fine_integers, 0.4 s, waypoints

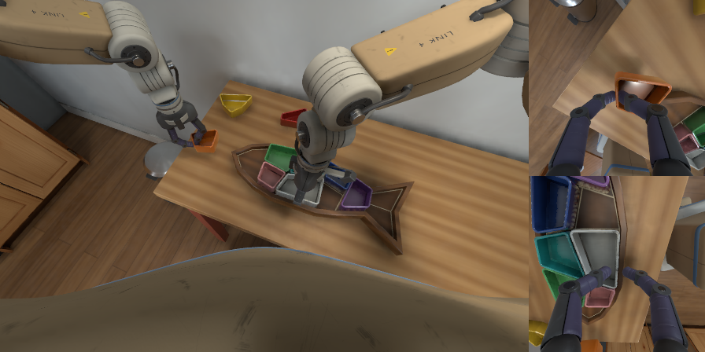R 289 -89 959, 0 0 -100, -94 35 0, 16, tips 0 -16 146, 0 16 147. L 448 205 941, 2 -5 -100, 39 -92 5, 0, tips 0 7 145, 0 -7 146. Base. Head 0 63. Camera 81 1 1449, 45 0 -89, 0 -100 0
28879,-8946,95902,-17931,25758,25,1592,0,-1643,14573,0,1608,14656,44753,20502,94138,30315,6109,173,0,0,701,14512,0,-656,14604,0,0,0,-14,10978

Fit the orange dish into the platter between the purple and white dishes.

28839,-8916,95912,-17931,25762,24,1601,0,-1652,14572,0,1619,14652,41730,21091,95963,30318,6121,90,0,0,-2095,12635,0,3392,11470,24,-10,0,-14,10969
